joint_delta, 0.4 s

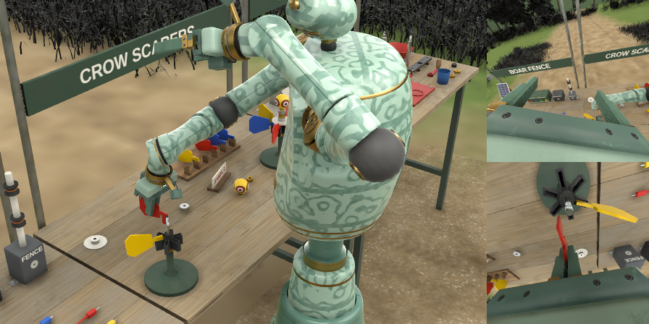R joints 56 -2 -69 73 76 -124 142, 478 16 190, 22 -16 -96, 59 81 0, 3. L joints 35 110 20 130 -81 55 -14, 348 257 736, 84 -45 -32, -55 -73 -42, 110. Torso joints 469. Base. Camera 197 1505 1221, 2 -86 -51, -100 -2 0

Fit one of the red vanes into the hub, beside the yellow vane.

R508469493450476529465497 L499500500500500499500500 B500500500
